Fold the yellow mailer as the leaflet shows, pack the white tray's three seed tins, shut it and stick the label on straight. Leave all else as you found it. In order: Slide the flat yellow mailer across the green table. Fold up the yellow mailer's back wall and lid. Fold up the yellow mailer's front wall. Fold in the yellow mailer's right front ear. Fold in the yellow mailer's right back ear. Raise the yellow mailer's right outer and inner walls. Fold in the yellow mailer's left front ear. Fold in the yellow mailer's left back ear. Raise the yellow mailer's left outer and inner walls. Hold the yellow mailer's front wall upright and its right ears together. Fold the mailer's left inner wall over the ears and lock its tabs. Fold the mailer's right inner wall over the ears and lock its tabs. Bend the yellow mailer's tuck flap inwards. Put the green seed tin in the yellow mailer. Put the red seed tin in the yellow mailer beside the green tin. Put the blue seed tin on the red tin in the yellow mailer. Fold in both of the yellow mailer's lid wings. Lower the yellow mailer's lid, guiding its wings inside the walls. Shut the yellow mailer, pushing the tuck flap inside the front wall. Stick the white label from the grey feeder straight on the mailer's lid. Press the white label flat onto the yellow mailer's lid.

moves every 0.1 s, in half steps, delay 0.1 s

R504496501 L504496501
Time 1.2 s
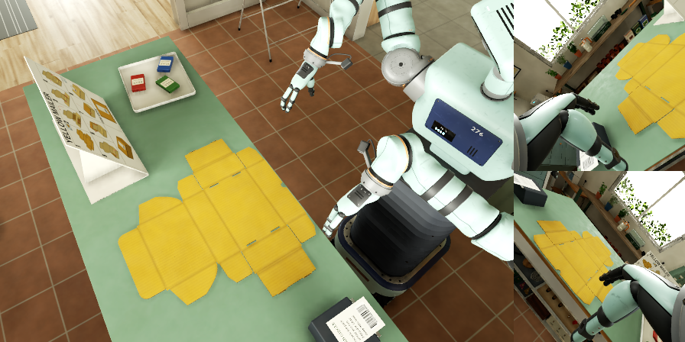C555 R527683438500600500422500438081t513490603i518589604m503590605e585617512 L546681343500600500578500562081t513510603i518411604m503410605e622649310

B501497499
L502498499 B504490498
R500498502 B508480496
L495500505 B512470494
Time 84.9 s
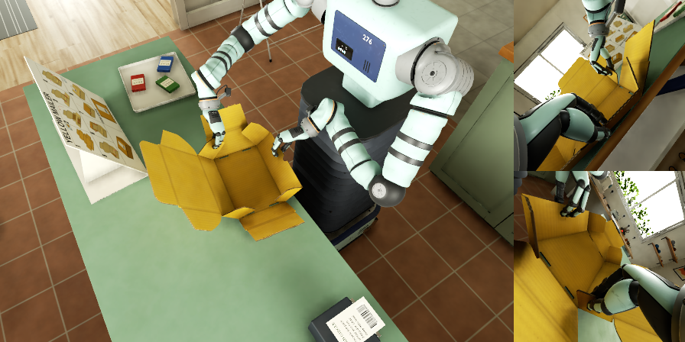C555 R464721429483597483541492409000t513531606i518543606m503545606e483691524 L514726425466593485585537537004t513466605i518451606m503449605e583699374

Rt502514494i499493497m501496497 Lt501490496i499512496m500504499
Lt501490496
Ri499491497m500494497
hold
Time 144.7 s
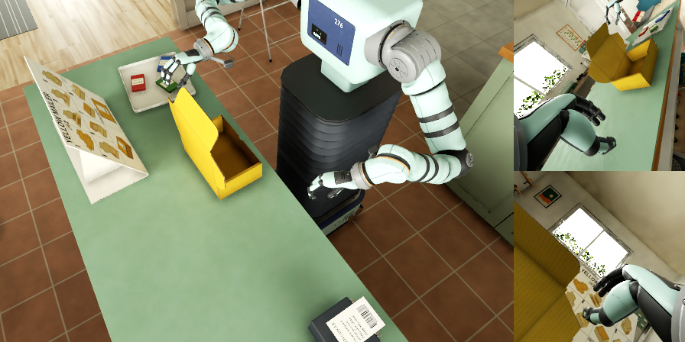C555 R436674448450573454439432459030t513518604i518561605m503561605e453666550 L539697369479598500598521500031t513483604i518439606m503439605e629694393

R498508508507500496500e503506505
R495522519517500490500e511518513
R494536535526498486500e522534522
R496550550534494479500e533548533
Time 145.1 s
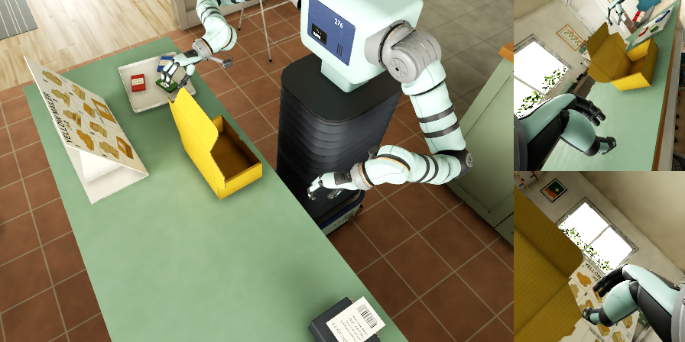C555 R435680452455581463435442451030t513518604i518561605m503561605e456670553 L539697368479598500598521500031t513483604i518439606m503439605e629694393

R501558566537488474500e544556541
R505558581538480472500e556558550
R511554593534472471500e568558558
R517542601525466473500e578550562
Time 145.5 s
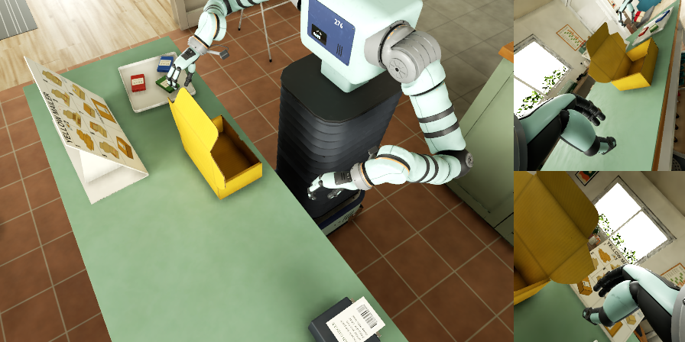C555 R437694470478596482436472429030t513518604i518561605m503561605e468682565 L539697368479598500598521500031t513483604i518439606m503439605e629694393

R520530606515462479500e582540563
R522518606507462487500e582530561
R521506600501466494500e577518556
R518496587496474499500e569508545
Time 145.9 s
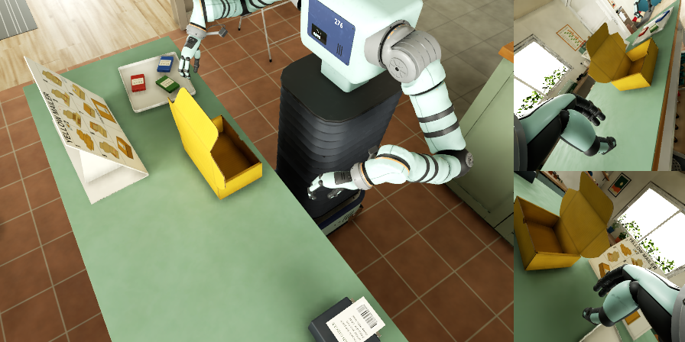C555 R442698493493598484456483412030t513518604i518561605m503561605e487689579 L539697369479598500598521500031t513483604i518439606m503439605e629694393

R514490569495480503500e555502536
R509490547497486503500e536498523
R505494524
R502498509500498500500
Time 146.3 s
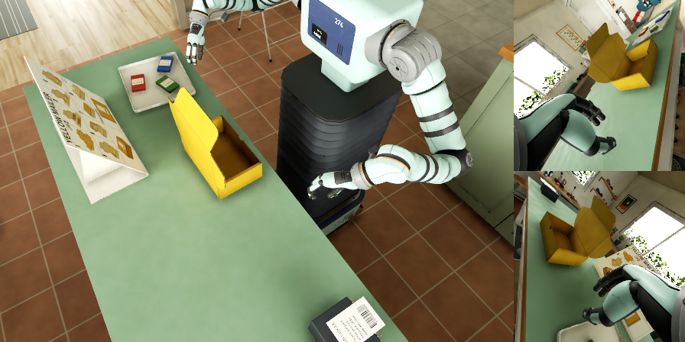C555 R444697504493598480467479408030t513518604i518561605m503561605e496689584 L539697369479598500598521500031t513483604i518439606m503439605e629694393

hold
hold
hold
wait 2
R500496498
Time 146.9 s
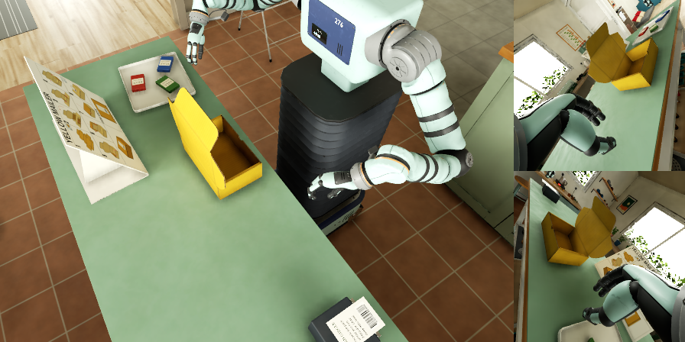C555 R444697504493598480467479408030t513518604i518561605m503561605e496689584 L539697369479598500598521500031t513483604i518439606m503439605e629694393

hold
hold
hold
R469526526517514514500t500495500i500505500m500505500
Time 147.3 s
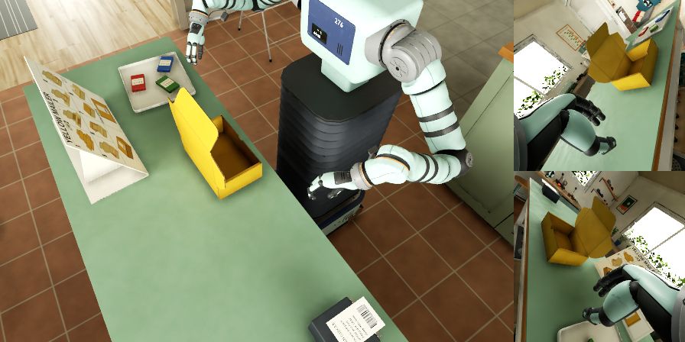C555 R444697504493598480467479408030t513518604i518561605m503561605e496689584 L539697369479598500598521500031t513483604i518439606m503439605e629694393

R435554548534528531500t500490500i500510500m500510500
R423560554541534537500t500485500i500515500m500515500e514532477
R423560556543534537500t500484500i500515500m500515500e514538468
R423562556541534537500t500489500e515540463
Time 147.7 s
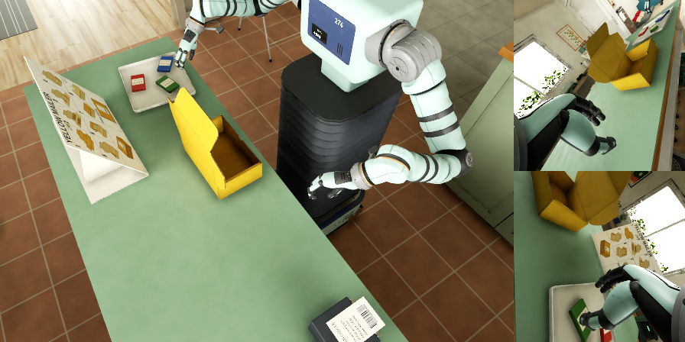C555 R427710516469594512449494414058t513505605i518575605m503575605e498695580 L539697369479598500598521500031t513483604i518439606m503439605e629694393

R428558551539532534500
R458534531525520523500
hold
R500498502503502503500
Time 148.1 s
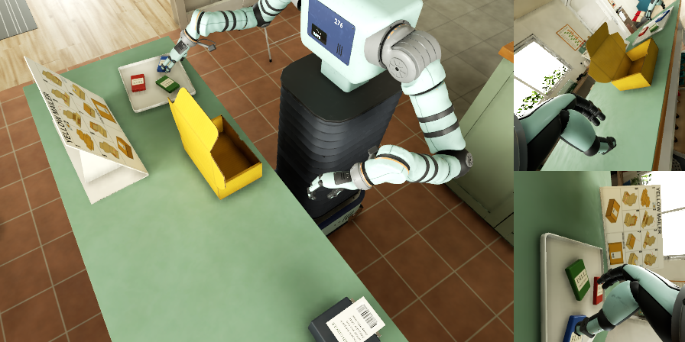C555 R417718523458584534437500422068t513499604i518580605m503580605e500700575 L539697368479598500598521500031t513483604i518439606m503439605e629694393

hold
hold
R489512485500502500500
R478526470
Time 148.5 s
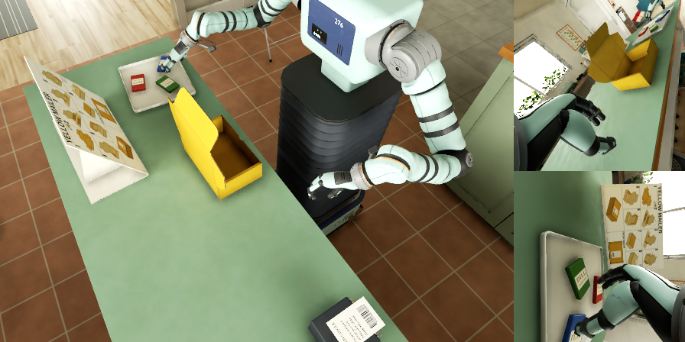C555 R416720522458584535437501423069t513499604i518580605m503580605e499701573 L540697369479598500598521500031t513483604i518439606m503439605e629694393

R476530470500502500500
R481530475500502502500
R485528478500502502500 L501496502
R488528483498502500500
